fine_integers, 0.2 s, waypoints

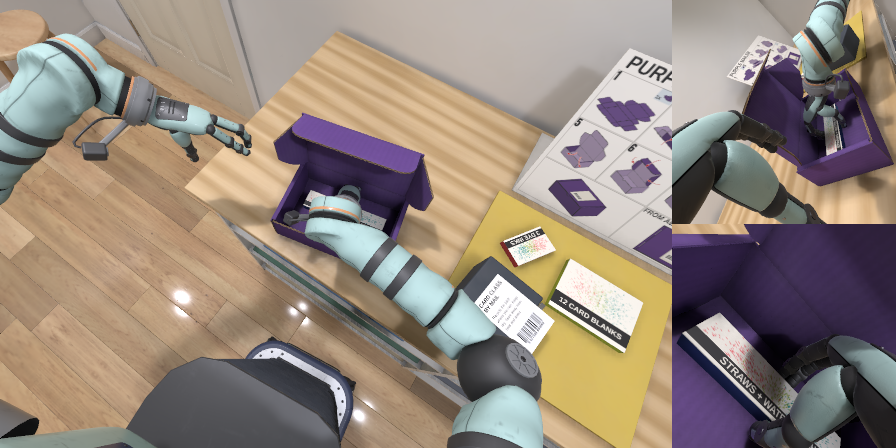R 528 39 818, 0 0 -100, 100 7 0, 46, tips 13 11 104, 18 69 106, 3 69 105. L 461 244 992, 10 -18 -98, -49 85 -21, 81, tips 13 8 104, 18 -85 106, 4 -87 105. Base. Camera 269 -61 1440, 34 16 -93, 44 -90 1
52845,3915,81804,-21429,-22948,7,4565,1304,1058,10432,1757,6855,10567,342,6911,10480,46136,24378,99229,-7891,29680,-3165,8060,1268,764,10411,1800,-8460,10573,358,-8682,10545,0,0,0

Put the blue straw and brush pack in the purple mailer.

52871,3897,81877,-21430,-22940,10,4597,1309,1017,10434,1753,6877,10568,342,6911,10580,46139,24378,99227,-7890,29680,-3154,8060,1319,763,10427,1804,-8652,10505,277,-8726,10527,3,-1,-2
